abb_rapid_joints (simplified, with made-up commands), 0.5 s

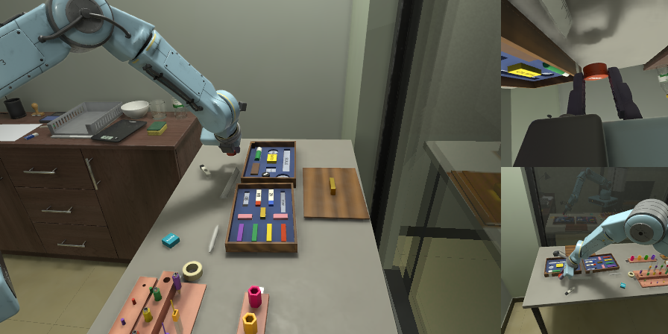R joints -6 63 -14 79 72 37 67, 763 42 56, 48 35 -81, -58 81 0, 29. Torso joints 506. Camera 241 -637 486, 56 66 -50, 74 -67 -6
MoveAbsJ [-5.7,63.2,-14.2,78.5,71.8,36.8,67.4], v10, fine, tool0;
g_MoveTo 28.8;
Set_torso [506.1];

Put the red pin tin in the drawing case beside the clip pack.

MoveAbsJ [-7.8,77.7,-30.7,47.5,59.9,43.3,106.3], v300, fine, tool0;
g_MoveTo 22.2;
